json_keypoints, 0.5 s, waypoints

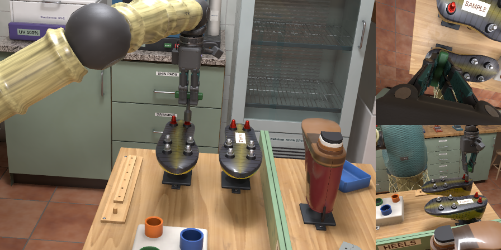R 667 324 236, 0 0 -100, -6 -100 0, 15. Camera 685 -1071 763, -1 92 -40, 100 3 5
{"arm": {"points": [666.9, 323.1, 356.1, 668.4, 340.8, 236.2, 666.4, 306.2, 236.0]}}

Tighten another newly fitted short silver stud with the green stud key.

{"arm": {"points": [668.3, 303.9, 381.2, 661.2, 310.5, 261.1, 676.8, 297.9, 261.2]}}
